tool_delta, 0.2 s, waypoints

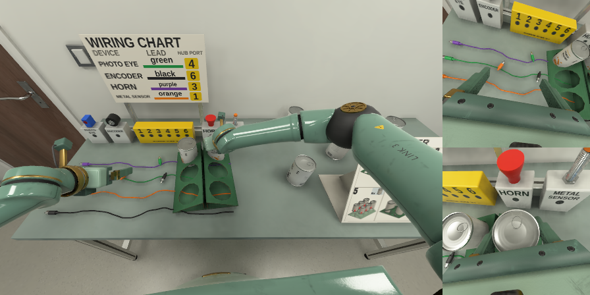R -26 495 468, -22 74 63, 94 0 33, 74. L -348 429 283, 0 74 67, 100 0 0, 106. Base. Camera 1448, 0 75 66, 100 0 0

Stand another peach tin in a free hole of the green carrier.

R494501505500500500490 L500500500 B500500500
